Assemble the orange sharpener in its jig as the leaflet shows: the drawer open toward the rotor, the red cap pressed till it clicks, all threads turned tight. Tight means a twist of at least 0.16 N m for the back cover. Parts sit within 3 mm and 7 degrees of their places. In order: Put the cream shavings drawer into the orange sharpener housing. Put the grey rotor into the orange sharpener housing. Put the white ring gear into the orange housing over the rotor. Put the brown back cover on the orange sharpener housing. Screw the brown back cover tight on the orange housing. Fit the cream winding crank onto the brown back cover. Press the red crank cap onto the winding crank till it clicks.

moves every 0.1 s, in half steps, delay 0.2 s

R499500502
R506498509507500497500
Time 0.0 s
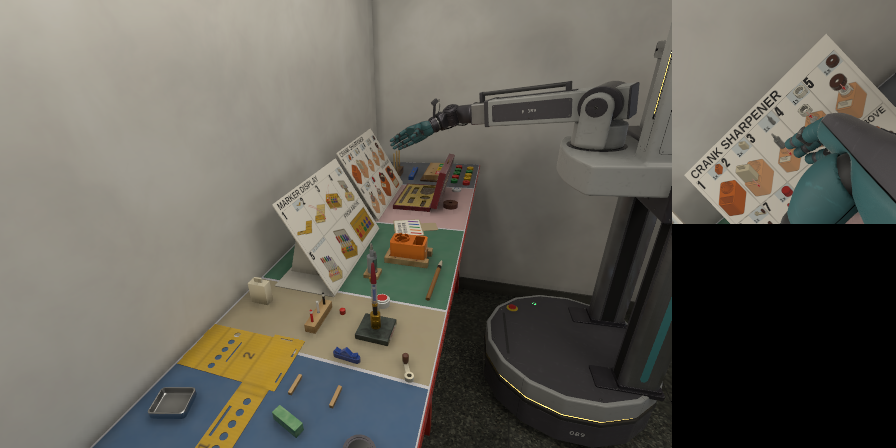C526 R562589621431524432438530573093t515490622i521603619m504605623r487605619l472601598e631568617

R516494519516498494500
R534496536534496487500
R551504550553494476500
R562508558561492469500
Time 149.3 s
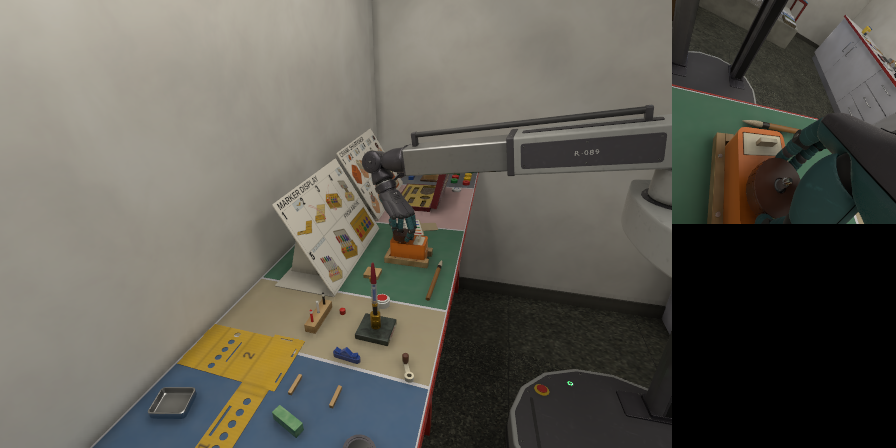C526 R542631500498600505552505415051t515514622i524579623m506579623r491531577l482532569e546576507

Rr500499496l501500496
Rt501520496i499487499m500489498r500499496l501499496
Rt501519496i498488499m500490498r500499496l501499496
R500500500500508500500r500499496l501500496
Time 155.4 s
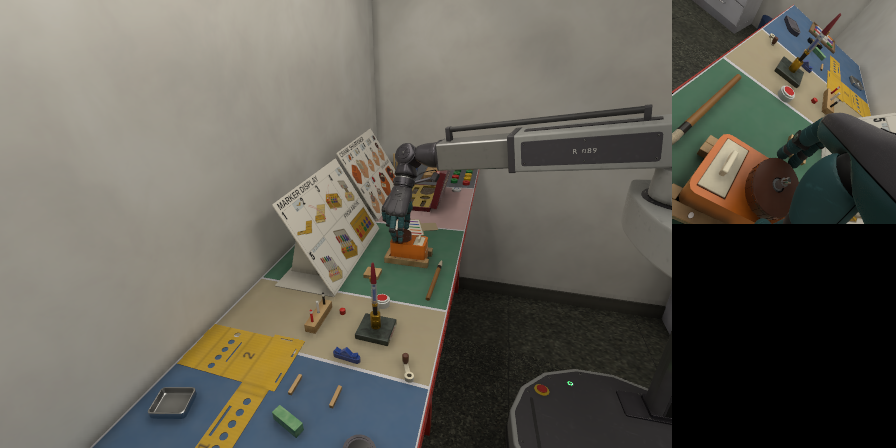C526 R542631500501600506469506405063t515509622i524586623m506586623r491531578l482532571e564575511

R500504500500444497500
R497502500500476497500
hold
hold
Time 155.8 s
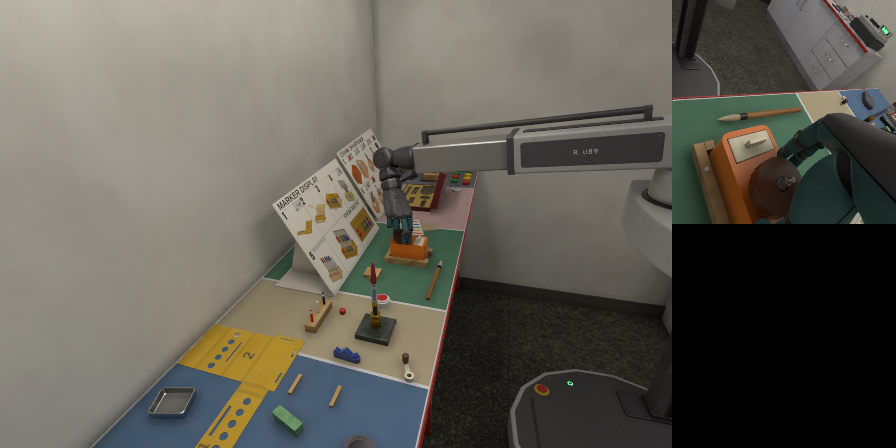C526 R542632500498600505522506403063t515509622i524586623m506586623r491531578l482532571e553576510

R500500500498500499500i500501500
Rt500503500i500498500m500496500
Rt500505500i500497500m500495500
Ri500493500m500495500
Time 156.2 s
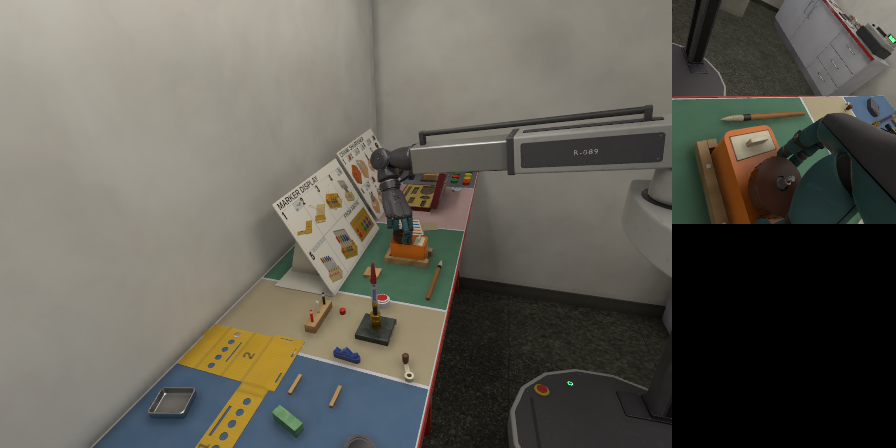C526 R542632500499600505523505403063t515509622i524587623m506586623r491531578l482532571e553576510

Rt500503500i500497500m500495500
Ri500498500
Ri500498500m500499500
Rt500497500
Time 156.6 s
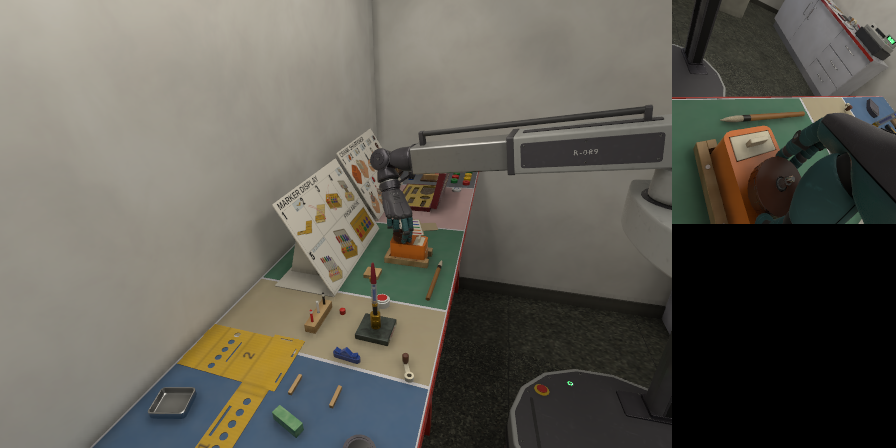C526 R542632500499600505523505403054t515512622i524581623m506581623r491531578l482532571e553576510

Ri500498500
Rt500505500i499501500m500497499l501500500
Rt501515498i499497500m500492498r500499496l501500497
Rt501522496i499492500m500489498l502499496
Rt501521495i499491499m500488497r500499496
Rt501520496m500487497r500499496l502499496
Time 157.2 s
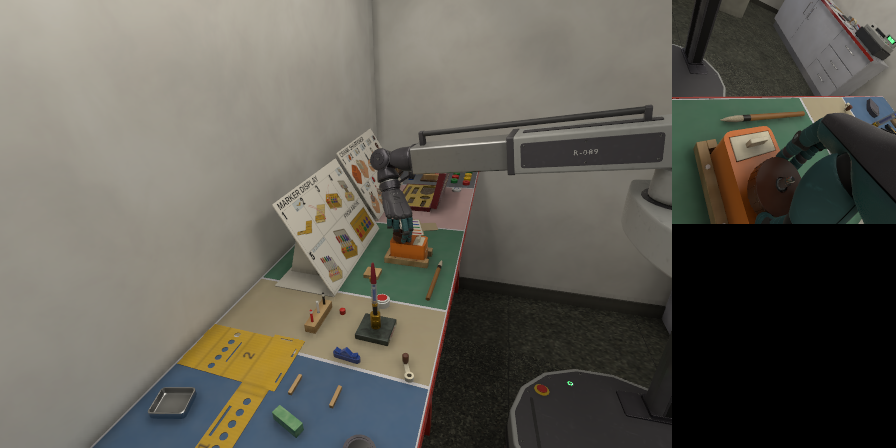C526 R542632500499600505523505403050t515515622i524580623m506580623r492531576l482532568e553576510

Rr500499496l501499496
Rr500499496l501499496
Rr500499496l501499496
Rt501519496m500488498r500499496l501500497
R499498502500520500500t501520496r500499496l501500497
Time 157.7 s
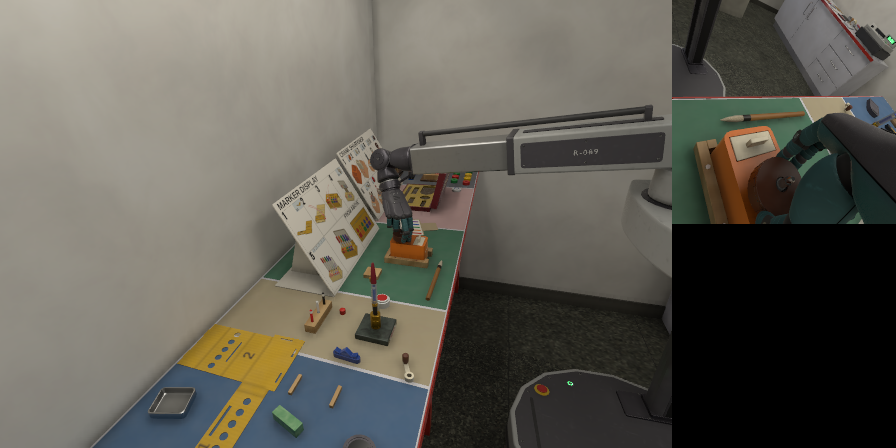C526 R542632500499600505523505403050t515515622i523580623m506579623r492529571l483530562e553577510

R499500502500552500500m500488497r500499496
R499500502500584500500
R499500502500606500500r500500496l500501499
R499500502499618502500
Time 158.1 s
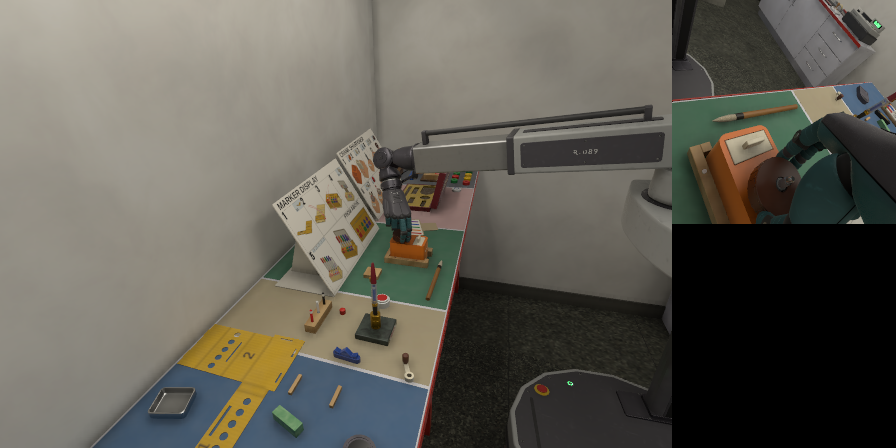C526 R541632500501600505499505400050t515515622i524579623m507579623r492528567l484530558e560576511

R499500502500620503500
R499500502502622501500
R499500502502620501500
R500500503500620503500
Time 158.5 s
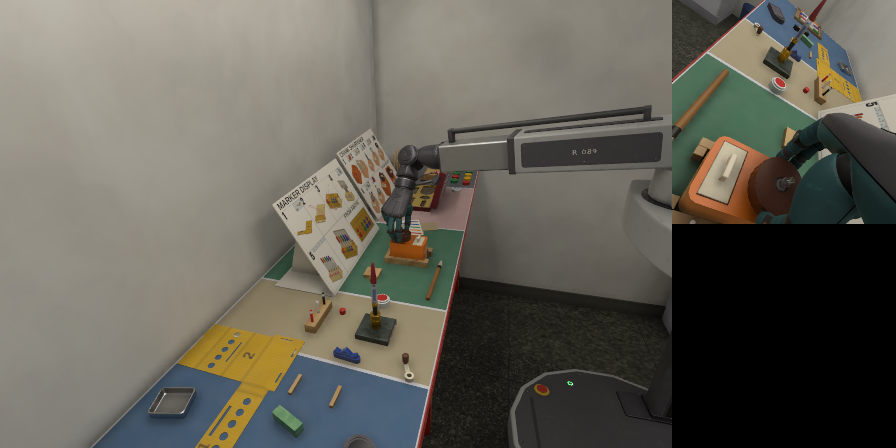C526 R541632500505600504424506435050t515515622i524579623m507579623r492528565l483531557e579576503

R500500503500618503500
R502500501502608501500
R500500500502592501500
R499500502502574501500
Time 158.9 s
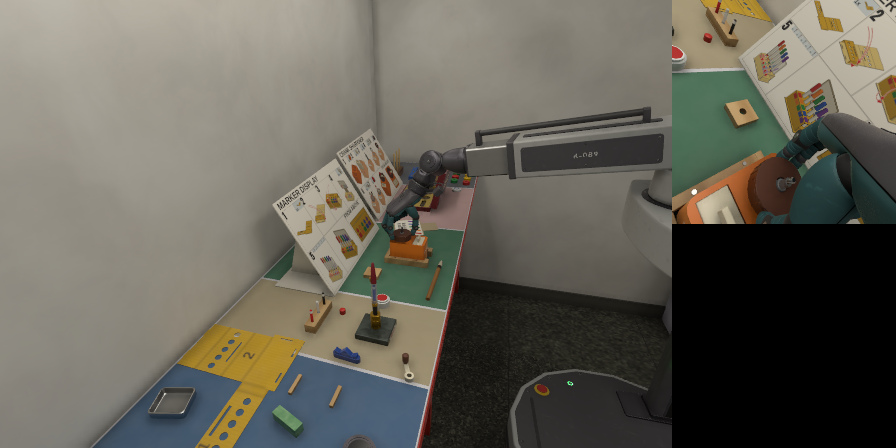C526 R542632500506600498401506515050t515515622i524579623m507579623r492528565l483531557e587575486

R499500502502564501500
R499500502503558500500
R500500500503556500500
R499500502501554498500
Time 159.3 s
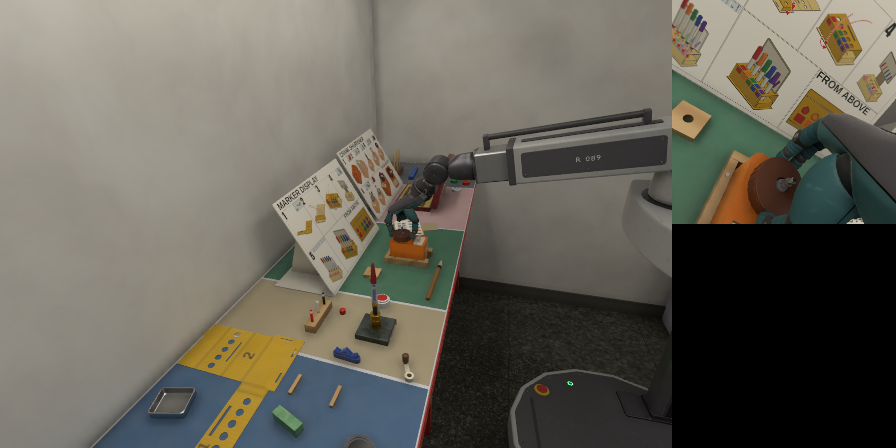C526 R542632500504600496423506563050t514515622i524579623m507579623r492528565l483531557e585575476

R499500502500554500500t503521495m499487497r500501498
R499500502500554500500
R502500501501554498500
R500500500501554498500
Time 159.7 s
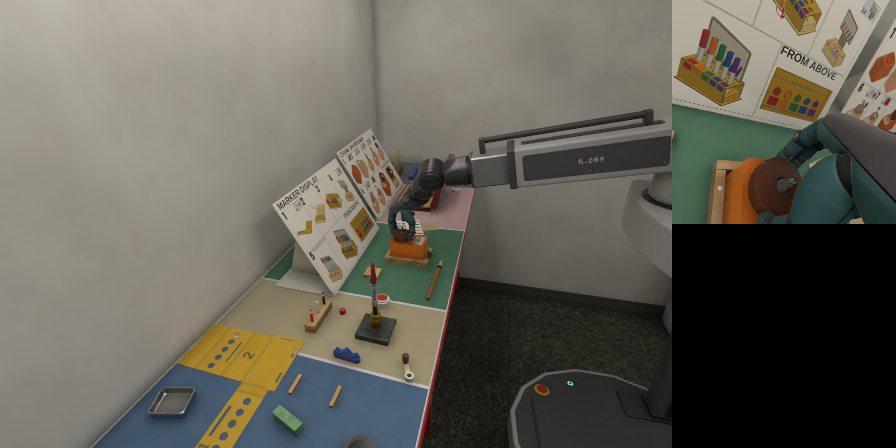C526 R542632500502600495453506588049t515515622i524579623m506580623r492529565l483531557e578576471

R502500501500556500500
R502500501500556500500t507520496
R499500502501556498500t511520496i498491500
R497500500500546497500
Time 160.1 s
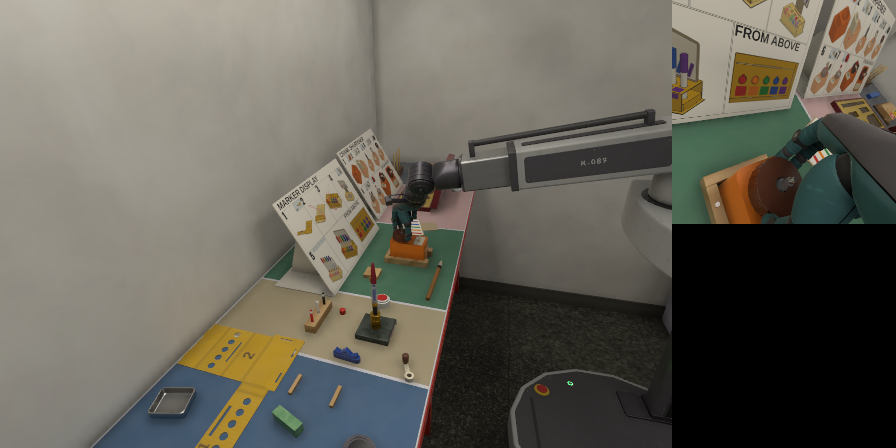C526 R542632500500600495491505599048t510516621i525580623m506579623r492529565l483531557e570576467

R497502500498534499500t512519496i498490500m499491498
R497504500498524499500
R494504501500520500500t513517496i498489499
R494504501500518500500
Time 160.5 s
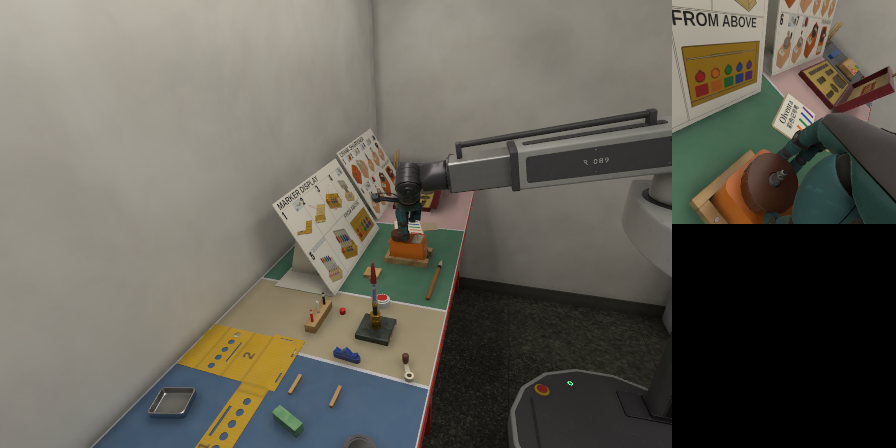C526 R543632500499600495521505598044t510519621i524580623m505574622r492529565l483531557e564576467

R494504501498518499500t514516497i497488499m500495499
R494504501498520499500
R493506503500520500500
R493508503500518500500i499488499m500499500
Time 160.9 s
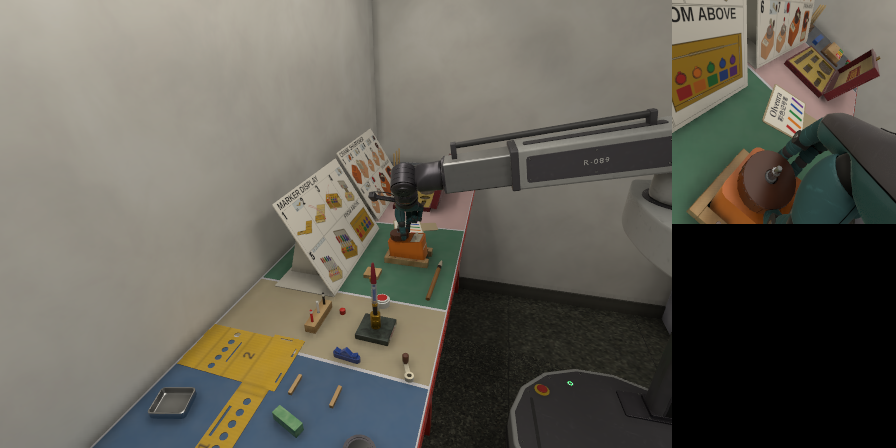C526 R543631500499600495533505594040t512521620i523580623m505572621r492529565l483531557e560575468

R493508503497518500500
R494510501497520500500t514515497
R499502502500496500500
hold
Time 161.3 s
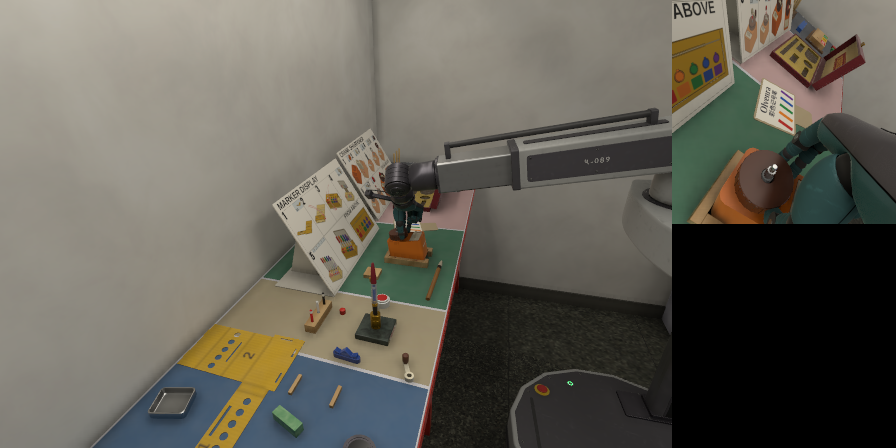C526 R543631500498600495545505589039t510521620i523579623m506571621r492529565l483531557e557575469

R498504503500494500500
R495506504
hold
hold
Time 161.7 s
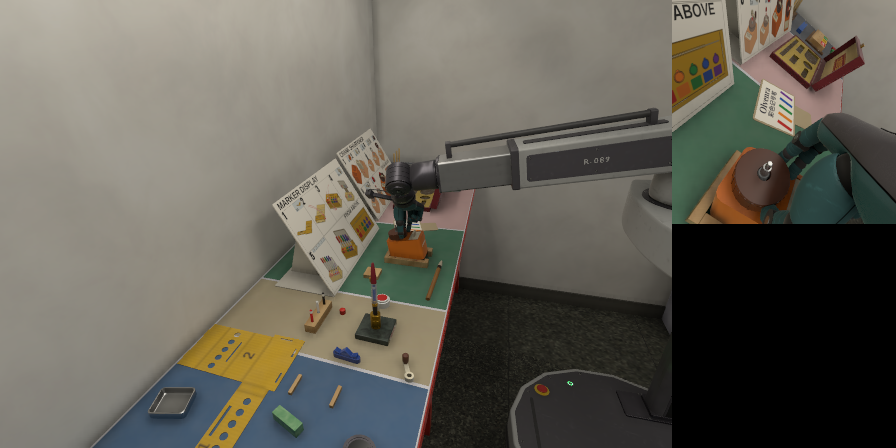C526 R543630500498600496541504591038t514522621i523578623m506570621r492529565l483531557e559575468

R496506502500522500500
R496506502500542500500
R495508504497534500500
hold
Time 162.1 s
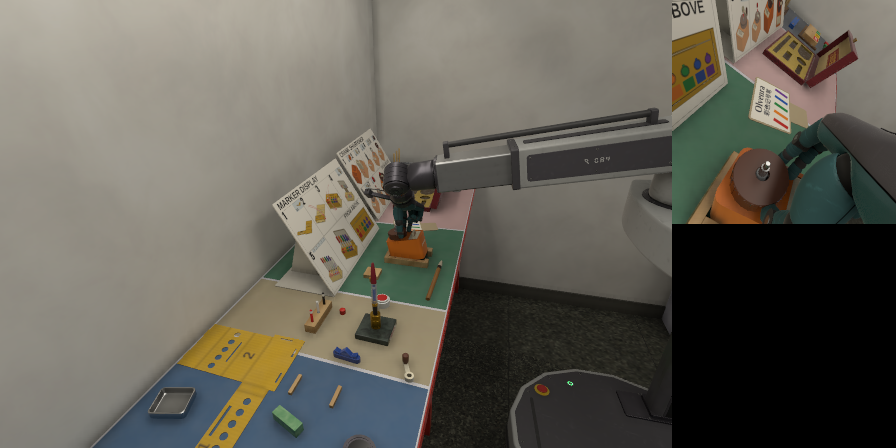C526 R543630500498600497554503584035t514523621i523575623m506569620r492529565l483531557e555575468

R497510505497504500500
R498502503500500500500i499494499m499501501
hold
R498504503
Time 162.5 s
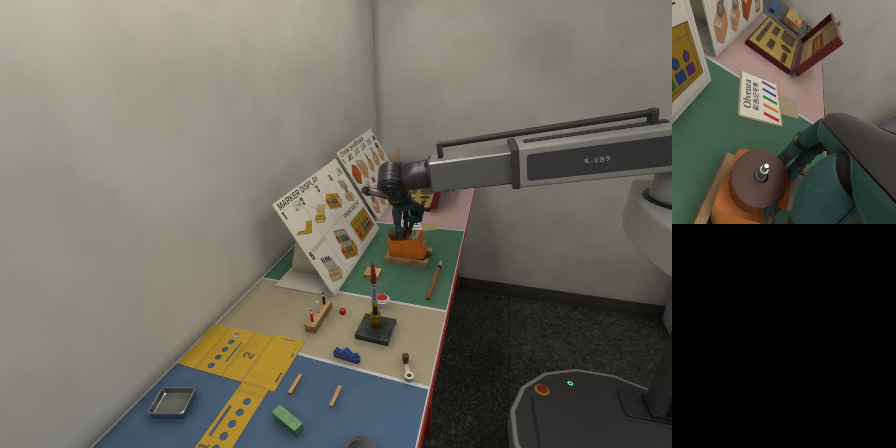C526 R543630500498600497558503581034t513524621i523575623m506569620r492529565l483531557e554575469

Rt510517495i500486498m500494500
hold
hold
R495508504497524500500t508517495m500500501
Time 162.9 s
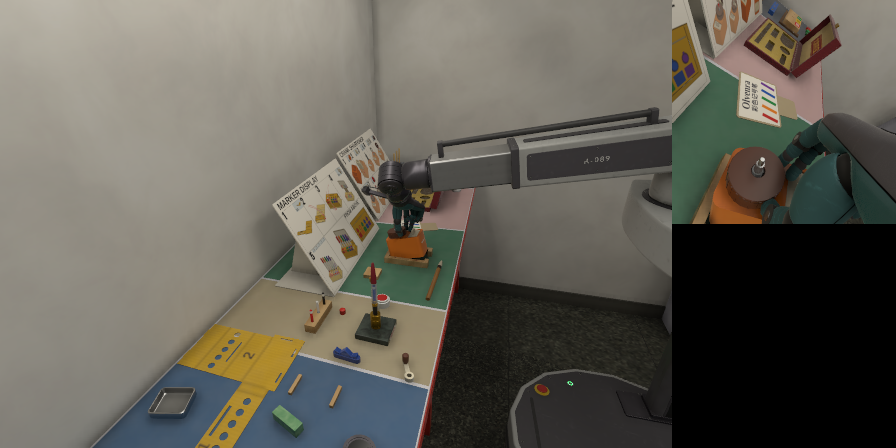C526 R543629500498600498558503581029t517526620i522573623m505566620r492529565l483531557e554574469

R495508504497558500500
R495508504497588500500
R495508504497608500500
R495508504498584499500t507517496m499493499
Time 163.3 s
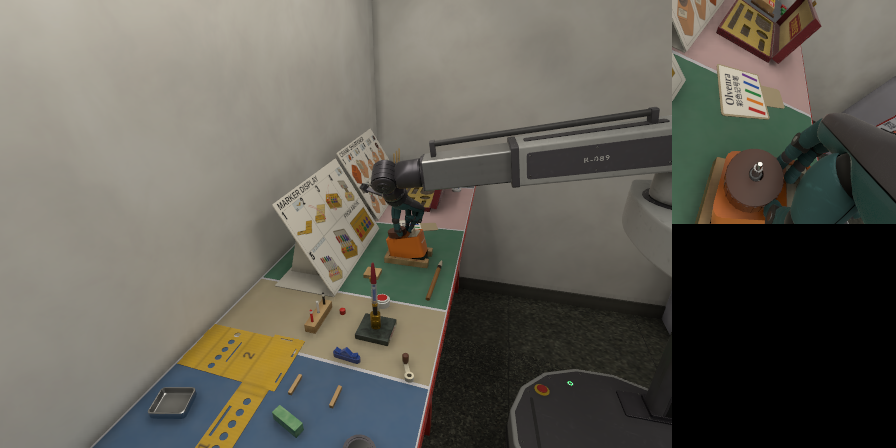C526 R543629499497600498584503555025t510528620i523570623m506565620r492529565l483531557e547574474

R495508507498542499500
R495510507499514502500t509510498i500491499m500495500
R497508508t509510497i500490498m500497500
Rt510510497i499489498m500497500
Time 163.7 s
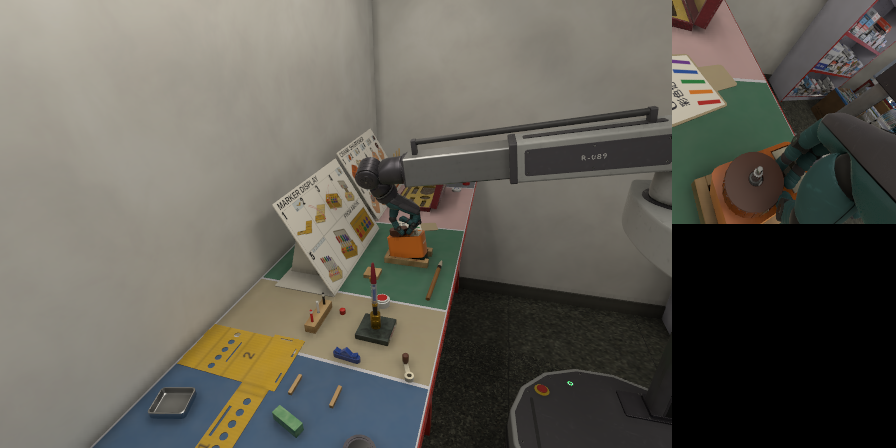C526 R543629499497600499598503520010t507538618i523568622m506557619r492529565l483531557e541575482

Rt510511497i499489498m500497500
Ri499489498m500498500
Rt510512497i499488498m500498500
Rt510512496i499487497m500497499
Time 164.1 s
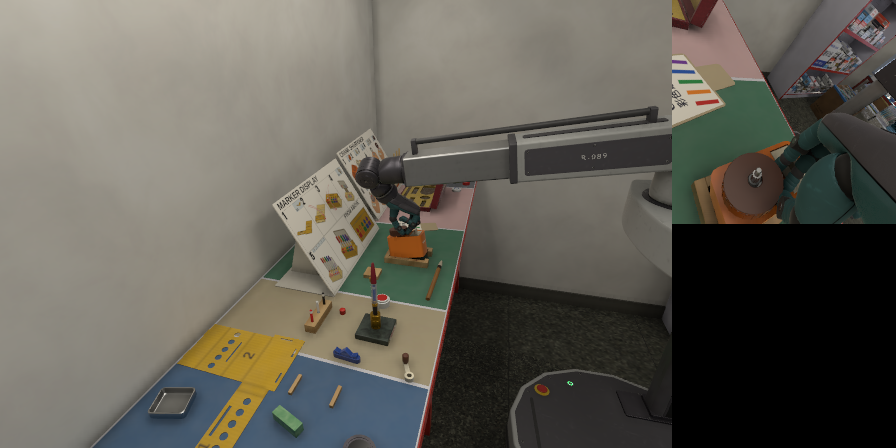C526 R543629499497600500598503519006t507539618i524567623m506554619r492529565l483531557e541575482

R498502503500500500500t510513496i498487497
Ri498486497m500497499
hold
hold
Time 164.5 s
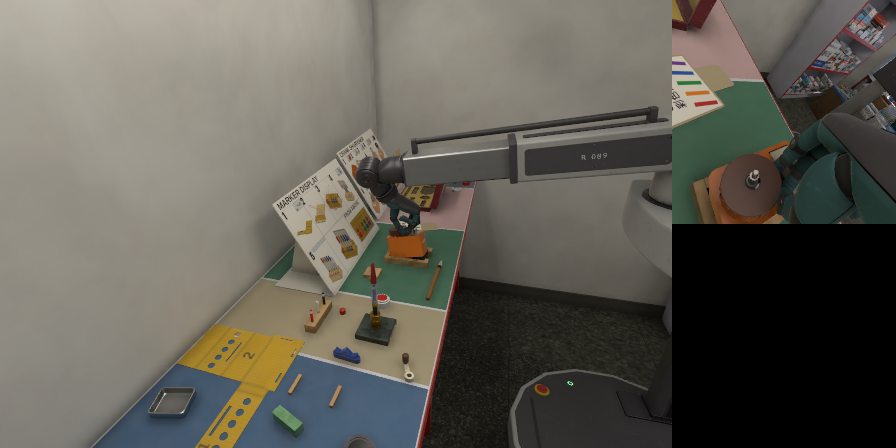C526 R543629499498600500598502518002t508542618i523564623m506553619r492529565l483531557e541574482

R499502502500500500500t508512495i499487497m499496499
hold
R498502503
Rt508513495m500496498
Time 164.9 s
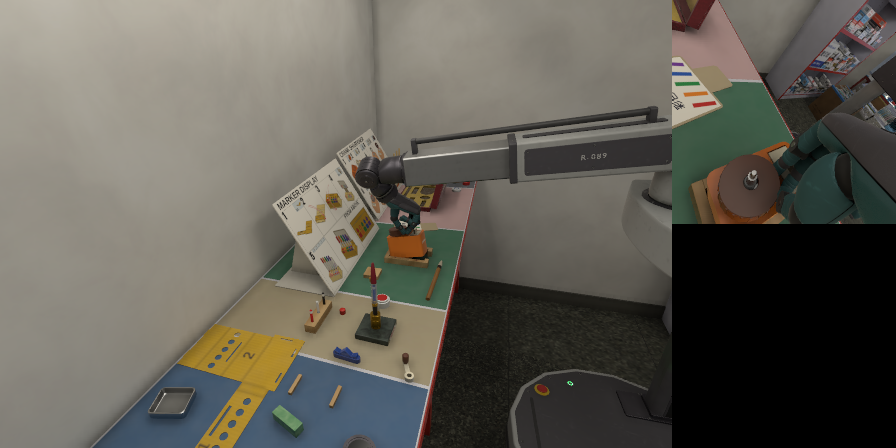C526 R544629499498600501598502518000t509542618i524562623m505552620r492529565l483531557e541574481

R499500502500500500500
hold
Rt507512495i498490497
R498504503
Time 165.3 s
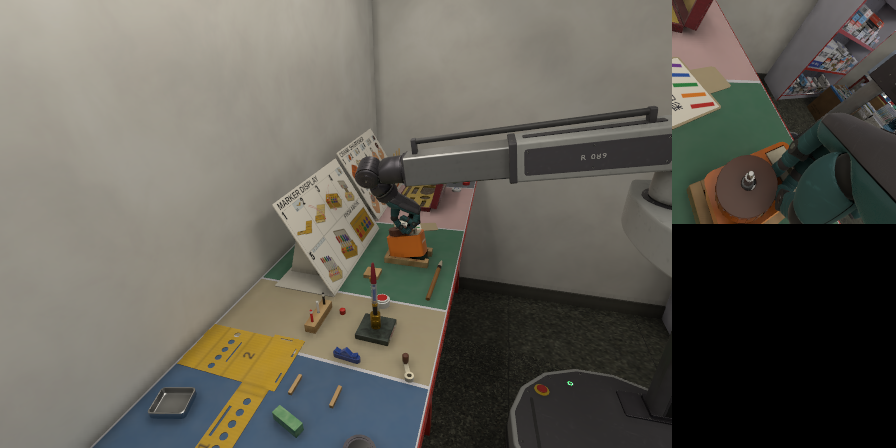C526 R544628498499600501599501517000t511544618i524559622m506553620r492529565l483531557e541574481

Rt506510495
R493510507496496502500t505502499i500499500m500503501r499500501l500500502
R490516510495492504500t503482503i501515502m500518503r499499505l500500505
R490516510t503465504i501522502m500531504r499502508l500501511
R493516510498492503500t503460504i502526500m500537503r500501506l500501508
